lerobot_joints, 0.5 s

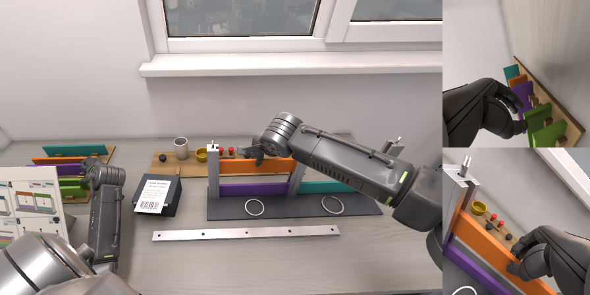R joints 87 -4 -93 73 59 -59 51, 544 189 170, 2 1 -100, 82 57 2, 4, tips 13 31 104, 20 48 105, 6 48 105, -9 36 47, -18 35 43. L joints -3 13 47 104 -31 -60 -26, 278 670 67, -48 71 -51, -83 -56 0, 17, tips 12 -25 104, 20 -54 105, 5 -54 105, -8 -33 56, -18 -33 50. Torso joints 677. Base. Head 32 41. Camera 125 47 605, 63 40 -66, 53 -85 0
{"right_j1.pos": 86.6, "right_j2.pos": -4.3, "right_j3.pos": -93.4, "right_j4.pos": 72.6, "right_j5.pos": 58.6, "right_j6.pos": -58.9, "right_j7.pos": 51.2, "right_grip.pos": 5, "right_thumb_x.pos": 12.6, "right_thumb_y.pos": 31.3, "right_thumb_z.pos": 104.3, "right_index_x.pos": 19.7, "right_index_y.pos": 48.0, "right_index_z.pos": 105.1, "right_middle_x.pos": 5.7, "right_middle_y.pos": 47.8, "right_middle_z.pos": 105.1, "right_ring_x.pos": -8.6, "right_ring_y.pos": 35.8, "right_ring_z.pos": 46.6, "right_little_x.pos": -18.2, "right_little_y.pos": 34.7, "right_little_z.pos": 42.6, "left_j1.pos": -3.2, "left_j2.pos": 12.7, "left_j3.pos": 46.8, "left_j4.pos": 104.5, "left_j5.pos": -31.0, "left_j6.pos": -59.6, "left_j7.pos": -26.0, "left_grip.pos": 21, "left_thumb_x.pos": 12.4, "left_thumb_y.pos": -24.6, "left_thumb_z.pos": 104.2, "left_index_x.pos": 19.6, "left_index_y.pos": -54.3, "left_index_z.pos": 105.2, "left_middle_x.pos": 5.3, "left_middle_y.pos": -54.4, "left_middle_z.pos": 105.1, "left_ring_x.pos": -8.4, "left_ring_y.pos": -33.4, "left_ring_z.pos": 55.8, "left_little_x.pos": -18.2, "left_little_y.pos": -32.6, "left_little_z.pos": 50.1, "t1.pos": 677.0, "forward.pos": 0.0, "left.pos": 0.0, "turn_left.pos": 0.0, "pan.pos": 32.1, "tilt.pos": 41.4}

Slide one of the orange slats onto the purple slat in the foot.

{"right_j1.pos": 79.5, "right_j2.pos": -5.4, "right_j3.pos": -94.2, "right_j4.pos": 69.5, "right_j5.pos": 51.7, "right_j6.pos": -56.4, "right_j7.pos": 51.2, "right_grip.pos": 0, "right_thumb_x.pos": 13.9, "right_thumb_y.pos": 47.7, "right_thumb_z.pos": 98.0, "right_index_x.pos": 18.1, "right_index_y.pos": 39.3, "right_index_z.pos": 101.7, "right_middle_x.pos": 4.9, "right_middle_y.pos": 39.2, "right_middle_z.pos": 101.0, "right_ring_x.pos": -8.7, "right_ring_y.pos": 36.0, "right_ring_z.pos": 46.3, "right_little_x.pos": -17.9, "right_little_y.pos": 34.7, "right_little_z.pos": 42.6, "left_j1.pos": -3.3, "left_j2.pos": 12.8, "left_j3.pos": 46.8, "left_j4.pos": 104.6, "left_j5.pos": -30.9, "left_j6.pos": -59.7, "left_j7.pos": -26.1, "left_grip.pos": 22, "left_thumb_x.pos": 12.4, "left_thumb_y.pos": -24.7, "left_thumb_z.pos": 104.2, "left_index_x.pos": 19.6, "left_index_y.pos": -54.3, "left_index_z.pos": 105.1, "left_middle_x.pos": 5.3, "left_middle_y.pos": -54.4, "left_middle_z.pos": 105.1, "left_ring_x.pos": -8.5, "left_ring_y.pos": -33.3, "left_ring_z.pos": 55.8, "left_little_x.pos": -18.0, "left_little_y.pos": -32.6, "left_little_z.pos": 50.1, "t1.pos": 675.9, "forward.pos": 0.0, "left.pos": -0.1, "turn_left.pos": 0.0, "pan.pos": 32.1, "tilt.pos": 41.4}
